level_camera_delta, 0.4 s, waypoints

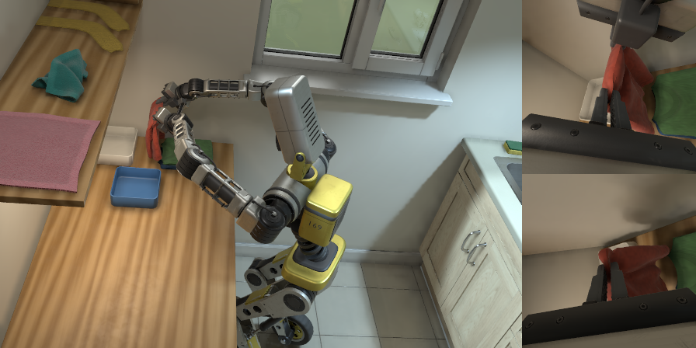R -241 1212 1812, -69 64 34, 69 72 4, 8. L -236 1212 1696, -53 47 71, 70 71 4, 7. Base. Camera 2226, 9 64 76, 99 -14 0

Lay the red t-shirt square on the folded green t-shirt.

R620607508500502500499 L617609508500502500499 B500500500
